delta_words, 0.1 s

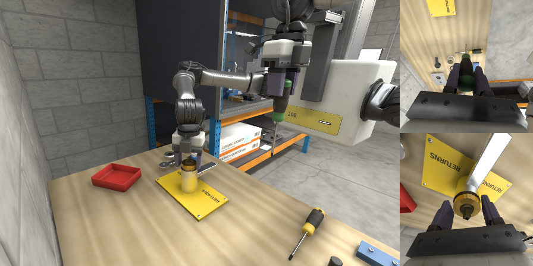R -31 311 542, 0 100 0, 98 0 -20, 58. L 194 61 454, 2 100 -1, 90 -1 44, 28. Base. Camera 426, 1 36 93, 100 -2 0

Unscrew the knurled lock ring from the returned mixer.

R cw 29 L right 0 close 28 B500500500
